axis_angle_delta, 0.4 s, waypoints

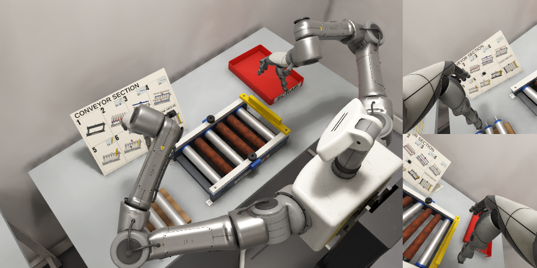R 490 -174 321, 0 0 -100, 100 0 0, 104, tips 9 -10 133, 25 112 135, 7 113 135, -11 113 131. L 576 351 337, 0 0 -100, -100 0 0, 104, tips 9 10 133, 25 -112 135, 7 -113 135, -11 -113 131. Base. Camera -102 595 1303, 47 -34 -82, -62 -79 -3

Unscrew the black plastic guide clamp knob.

right position: 0.2 -0.1 -2.5; rotation: 0.00 0.01 -1.00 13.1; gripper: 8.8; thumb: 0.1 1.0 0.0; index: 0.0 -1.0 0.0; middle: 0.0 -1.1 0.0; ring: 0.0 -1.1 0.0
left position: 0.4 -2.7 -1.6; rotation: 0.00 0.01 -1.00 13.1; gripper: 8.8; thumb: 0.2 -1.0 0.0; index: 0.0 1.1 0.0; middle: 0.0 1.0 0.0; ring: 0.0 1.1 0.0
base: 0.0 0.0 0.0
